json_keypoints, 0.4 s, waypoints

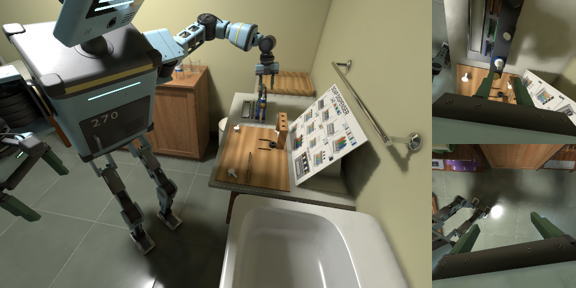R 363 -273 296, 10 12 -99, 75 -66 -1, 110. L 310 687 198, 16 -2 -99, 82 56 12, 42. Base. Camera 823 -210 657, -54 54 -64, 72 70 -1
{"right": {"points": [351.1, -288.2, 414.5, 314.1, -230.7, 296.4, 412.0, -316.2, 295.7]}, "left": {"points": [291.3, 689.9, 316.6, 335.6, 705.0, 201.8, 284.6, 669.9, 194.4]}, "base": [0.0, 0.0, 0.000]}

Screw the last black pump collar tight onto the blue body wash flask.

{"right": {"points": [351.2, -288.2, 414.5, 314.3, -230.6, 296.4, 412.2, -316.2, 295.7]}, "left": {"points": [337.4, 606.6, 277.4, 396.7, 630.4, 171.1, 368.5, 575.5, 161.4]}, "base": [0.1, 0.1, 0.000]}
